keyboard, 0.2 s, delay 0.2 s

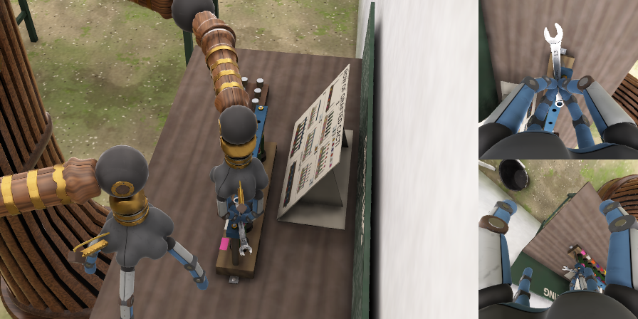R -195 948 644, 0 100 0, 17 0 99, 195, tips 0 -110 179, 109 0 179, 0 109 179, -109 0 179. L -18 1102 918, 0 100 -1, -67 -1 -74, 5, tips 0 12 178, 14 -2 178, 2 -13 177, -12 3 177. Base. Camera 1328, -1 71 71, 100 2 0

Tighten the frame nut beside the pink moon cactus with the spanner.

L> a10 s5 q8 x5
